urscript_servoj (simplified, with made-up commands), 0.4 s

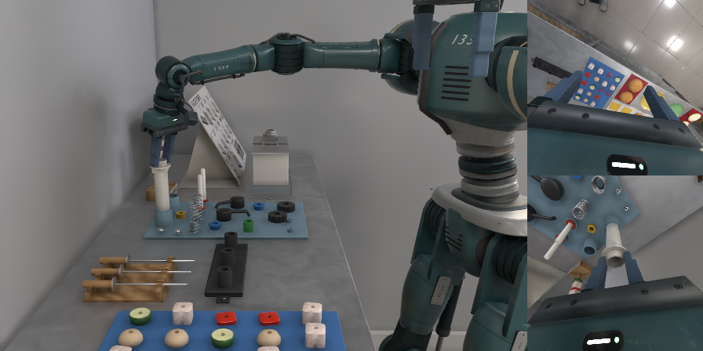R joints 92 21 -102 42 -94 79 -111, 668 -277 1043, 17 -18 -97, 73 69 -1, 31. L joints 149 67 -116 106 119 -112 39, 351 348 1294, 0 0 -100, 0 100 0, 110. Torso joints 492. Base. Camera 763 942 1341, -26 -93 -27, -96 27 0
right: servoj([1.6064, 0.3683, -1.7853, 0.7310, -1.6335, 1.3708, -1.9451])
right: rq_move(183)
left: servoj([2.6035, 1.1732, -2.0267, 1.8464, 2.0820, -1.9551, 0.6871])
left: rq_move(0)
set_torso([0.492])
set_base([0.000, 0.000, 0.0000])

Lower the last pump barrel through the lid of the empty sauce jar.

right: servoj([1.7169, 0.4511, -1.7689, 0.8669, -1.6199, 1.4725, -1.9168])
right: rq_move(196)
left: servoj([2.6049, 1.1730, -2.0260, 1.8486, 2.0832, -1.9554, 0.6896])
set_base([0.000, 0.000, 0.0001])
